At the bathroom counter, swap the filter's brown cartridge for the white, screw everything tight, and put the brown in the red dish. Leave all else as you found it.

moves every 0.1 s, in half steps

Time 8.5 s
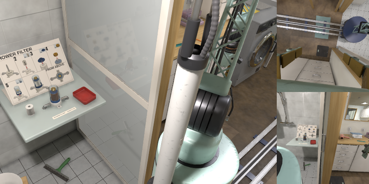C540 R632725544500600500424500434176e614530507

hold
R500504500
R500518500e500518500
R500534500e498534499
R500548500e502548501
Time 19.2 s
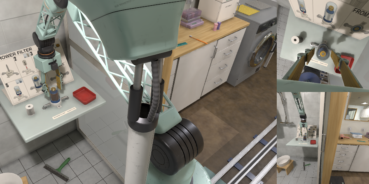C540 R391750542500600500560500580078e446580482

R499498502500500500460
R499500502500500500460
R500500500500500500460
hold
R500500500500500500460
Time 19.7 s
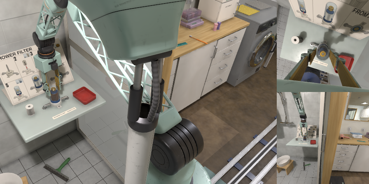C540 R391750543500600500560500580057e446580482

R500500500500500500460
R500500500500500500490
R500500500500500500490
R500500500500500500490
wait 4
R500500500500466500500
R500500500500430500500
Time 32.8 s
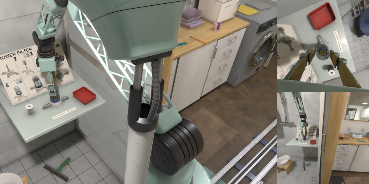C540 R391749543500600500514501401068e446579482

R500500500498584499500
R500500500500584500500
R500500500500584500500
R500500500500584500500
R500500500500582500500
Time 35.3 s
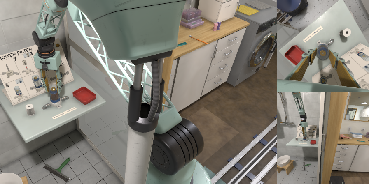C540 R392749543500600500400500507057e446579482

R498500499500430500500
R498500499500416500500
R498500499500416500500
R498500499500414500500
R498500499500416500500
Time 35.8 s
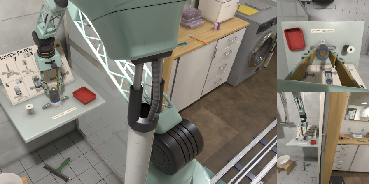C540 R392749543500600500420500440057e446579482

R498500499500416500500
R500500500500416500500
R500500500500414500500
R500500500500414500500
R498500499500416500500
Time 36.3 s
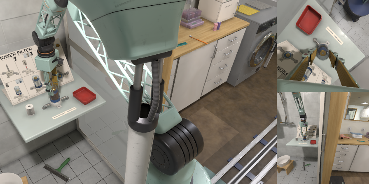C540 R391749543500600500487500401057e446579482

R498500499500418500500
R500500500500418500500
R500500500500416500500
R499500502500416500500
R499500502500416500500
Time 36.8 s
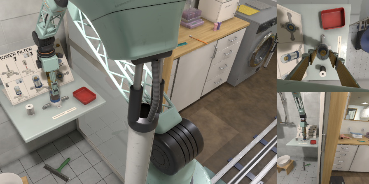C540 R392749542500600500560500420057e446579482

R499498502500416500500
R499498502500416500500
R499498502500418500500
R499498502500418500500
R499498502500416500500
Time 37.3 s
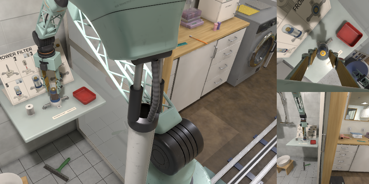C540 R392749542500600500597500478057e446579482

R498500499500416500500
R500500500500416500500
R500500500502422501500
R500498500500452500500
R500496500500484500500
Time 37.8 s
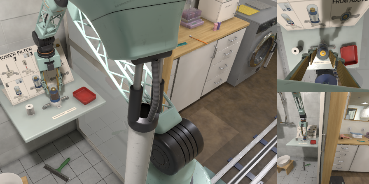C540 R391748542500600500587500550057e446579481

R499494502
R500494500
R500492500
R500494500
R500496500
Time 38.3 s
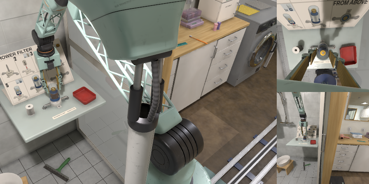C540 R391747543500600500586500551057e446578481

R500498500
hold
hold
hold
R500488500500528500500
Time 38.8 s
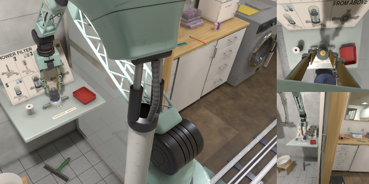C540 R391746543500600500586500551057e446578481

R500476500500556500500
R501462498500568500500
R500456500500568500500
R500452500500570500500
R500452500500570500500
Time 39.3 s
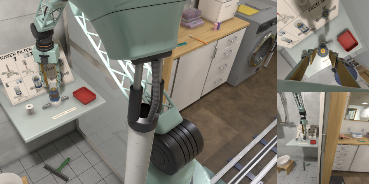C540 R391737543500600501600500495057e449571478

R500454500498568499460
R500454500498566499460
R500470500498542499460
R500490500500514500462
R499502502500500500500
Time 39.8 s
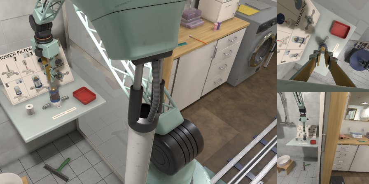C540 R391728543500600500588500452010e452566476

hold
R500500500500500500540
R500502500500500500540
R500500500500500500540
R500500500500500500540
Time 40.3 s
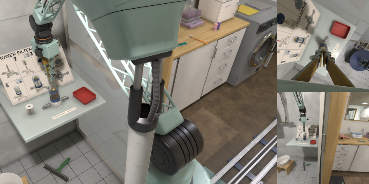C540 R391728543500600500588500452009e451567476

R500500500500500500540
R500500500500500500540
R500500500500500500540
hold
hold
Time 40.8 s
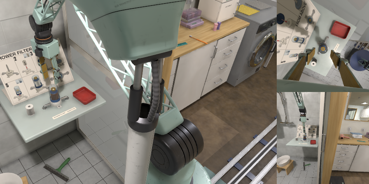C540 R391728543500600500588500452078e451567476

hold
hold
R500516500
R500538500
R500560500
R501570498
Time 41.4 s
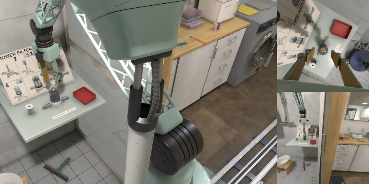C540 R391733543500600500588500452078e450571478

R500564500
R500550500
R500534500
R503526499
R500516500500500500500
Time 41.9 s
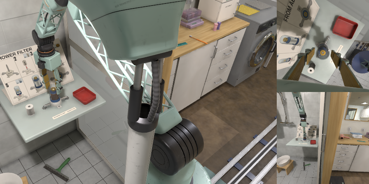C540 R392747542500600500588500452078e446578481

R500504500
hold
R500500500500500500460
R499500502500500500460
R500500500500500500460
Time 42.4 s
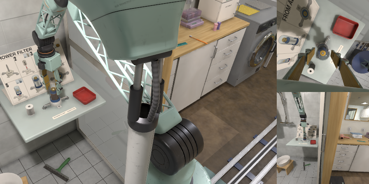C540 R392748543500600500588500452071e446579482

R500500500500500500460
R500500500500500500460
R500500500500500500490
R500500500500500500490
R500500500500500500490
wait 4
R500500500500468500500
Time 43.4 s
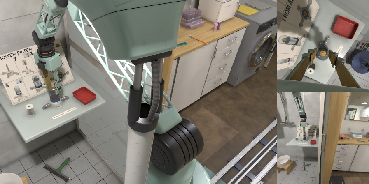C540 R392748543500600500589500454057e446579482

R500500500500436500500
R500498500500422500500
R500498500498416499500
R500498500499416497500
R500496500499422497500
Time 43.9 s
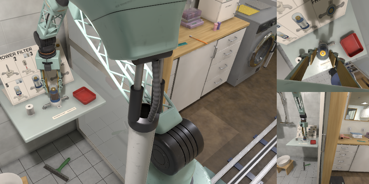C540 R392748543499600501598501521057e447578482

R500494500499448495500
R500494500500478500500
R500492500
R500490500
R499488502
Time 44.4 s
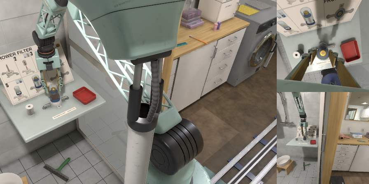C540 R392747542500600500593500536057e447578481

R500486500498498499500
hold
hold
hold
R500488500500528500500
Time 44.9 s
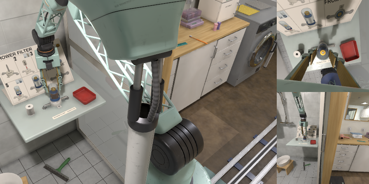C540 R392746542500600500594500534057e447578481

R500474500500554500500
R500460500500564500500
R500458500500564500500
R500454500500564500500
R500452500498564499500
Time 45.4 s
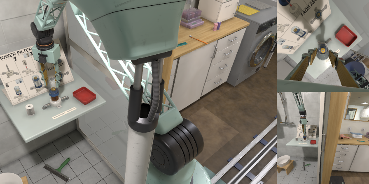C540 R392735542499600501597501475057e449571478

R500454500498564499500
R500452500498564499500
R500446496500564500500
R499444486500564500500
R494458450498564499500
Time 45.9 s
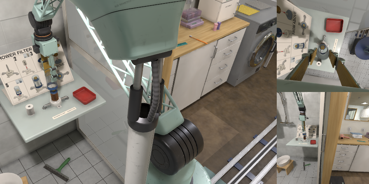C540 R391722540499600501566501425057e453563474

R490480413498564499500
R489504395499564497500
R491520396499564497500
R491550414497564498500
R495578433496564500500
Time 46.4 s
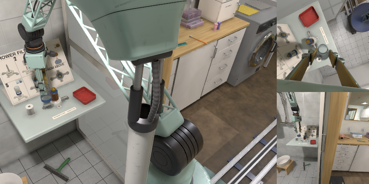C540 R389728515500600502511501401057e449555461

R497598461496564500500
R498604483497564501500
R499596497499564502500
R501578498501564503500
R501554498501564503500
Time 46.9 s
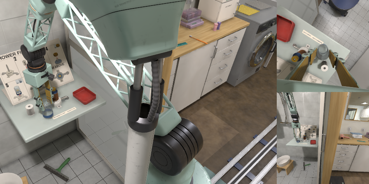C540 R389750512501600499458500409057e439570467

R502536501501560503500
R502520501502538501500
R500512500502514501521
hold
R500502500
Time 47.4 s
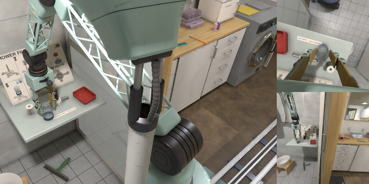C540 R389756512500600500433500425069e438573468

hold
hold
hold
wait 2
R500480500500534500500
R500458500500568500500
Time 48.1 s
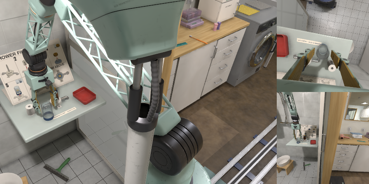C540 R389755512500600500427500431078e438573468

R500444500500582500500
R499448502498582499464
R500450507498582499500
R503452515498582499500
R504462530500582500500
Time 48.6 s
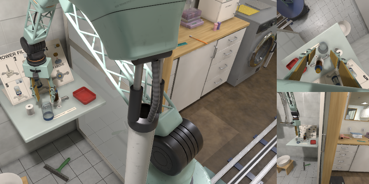C540 R389740514500600500400500509062e443564464

R504476541498582499500
R503490550498580499500
R506498554500580500500
R506502554500582500500
R506500554502582501500
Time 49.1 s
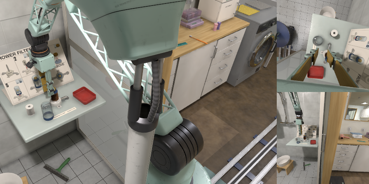C540 R390738528500600499434501575042e446566471

R505500556502582501500
R506500554503582499500
R506504554503582499500
R505506551502582501500
R502520536502582501500
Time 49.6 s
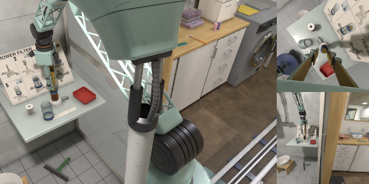C540 R391738540500600499497501600042e449572478

R502536517502582501500
R500538504503580499500
R502528501503576499460
R501516498502548501460
R499506497502516501460
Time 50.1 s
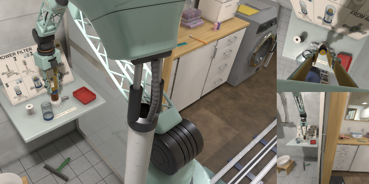C540 R392746543500600499561501580032e447578481

R500498500502500501462
hold
hold
R499498502500500500500
hold
hold
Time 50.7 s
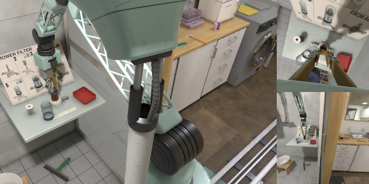C540 R392746542500600500560500580024e447577481

R500498500500466500500
R500498500500430500500
R500498500500416500500
R500498500500416500500
R500498500500418500500
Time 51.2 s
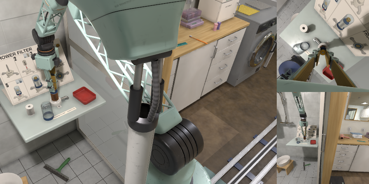C540 R392746543500600500516500599023e447577481

R500498500500416500500
R500498500500416500500
R500498500500416500500
R500498500500418500500
R500498500500418500500
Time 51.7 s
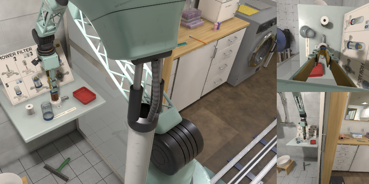C540 R392746543500600500442500581023e447577481

R500498500500416500500
R500498500500416500500
R500498500500418500500
R500498500500416500500
R500498500500416500500
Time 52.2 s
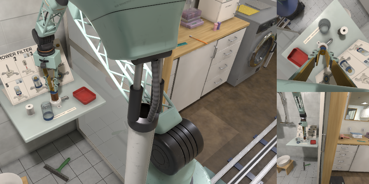C540 R392746543500600500402500517023e447577481

R500498500500416500500
R500498500500418500500
R500498500500418500500
R500498500500416500500
R500498500500416500500
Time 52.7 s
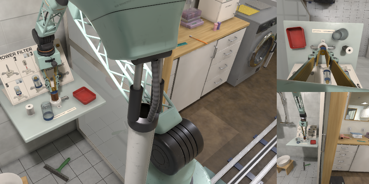C540 R392746543500600500418500443023e447577481

R500498500500416500500
R500498500500416500500
R500498500500416500500
R500498500500418500500
R500498500500418500500
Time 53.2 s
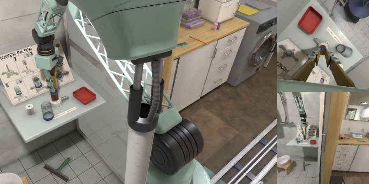C540 R392746543500600500490500401023e447577481

R500498500500416500500
R500498500500416500500
R500498500500416500500
R500498500500416500500
R500498500500418500500
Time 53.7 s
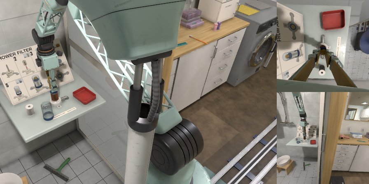C540 R392746543500600500557500418023e447577481

R500498500500418500500
R500496500500418500500
R500496500500416500500
R500496500500416500500
R500496500500416500500
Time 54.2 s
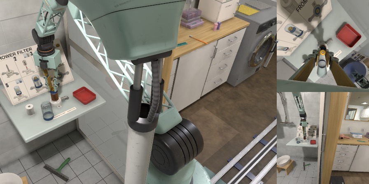C540 R392746543500600500599500489023e447577481

R500496500500416500500
R500496500500418500500
R500496500500426500511
R500496500500458500500
R500496500500486500500
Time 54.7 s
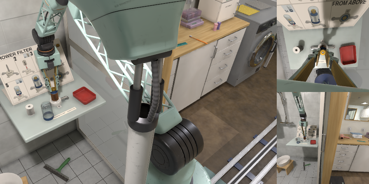C540 R392746543500600500586500551025e447577481

R500498500
hold
hold
R500500500500512500500
R500500500500542500500
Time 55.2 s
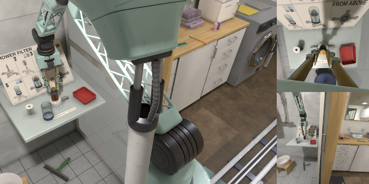C540 R392745543500600500587500549034e447577481

R500500500500570500500
R500500500500580500500
R500500500500582500500
R500500500500582500500
R500500500500582500500
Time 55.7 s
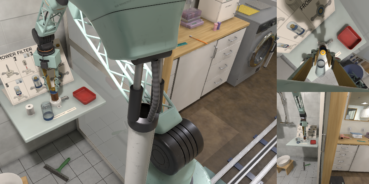C540 R392745543500600500598500481034e447577481

R500500500500582500500
R500500500500582500500
R500500500500582500500
R500500500500582500500
R500500500500582500500
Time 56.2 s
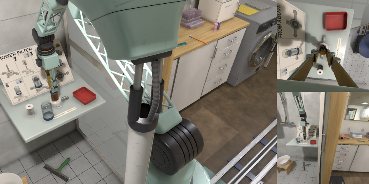C540 R392745543500600500563500423034e447577481

R500500500500580500500
R500500500500580500500
R500500500500582500500
R500500500500582500500
R500500500500582500500
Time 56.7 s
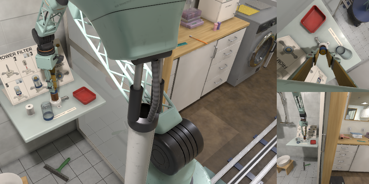C540 R392745543500600500492500400034e447577481

R500500500500582500500
R500500500500582500500
R500500500500582500500
R500500500500582500500
R500500500500580500500
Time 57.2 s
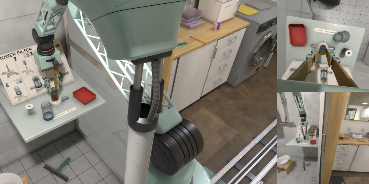C540 R392745543500600500420500440034e447577481

R500500500500580500500
R500500500500582500500
R500500500500582500500
R500500500500582500500
R500500500500582500500
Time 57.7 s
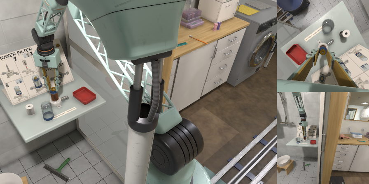C540 R392745543500600500401500511034e447577481

R500500500500582500500
R500500500500582500500
R500500500500582500500
R500500500500580500500
R500500500500566500500
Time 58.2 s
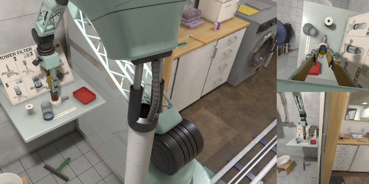C540 R392745543500600500431500572034e447577481

R500500500500534500500
hold
hold
R500500500500498500466
hold
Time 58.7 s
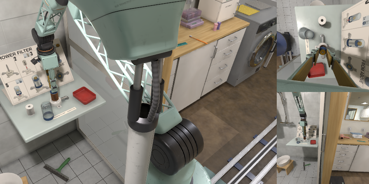C540 R392745543500600500448500586033e447577481

hold
hold
R500500500
hold
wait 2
R500500500502466501500
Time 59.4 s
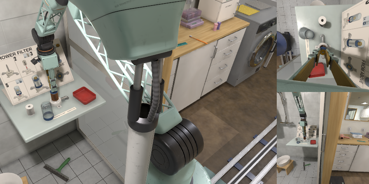C540 R392745543500600500446500584023e447577481

R500500500500432500500
R500500500500420500500
R500500500500418500500
R500500500500418500500
R500500500500418500500
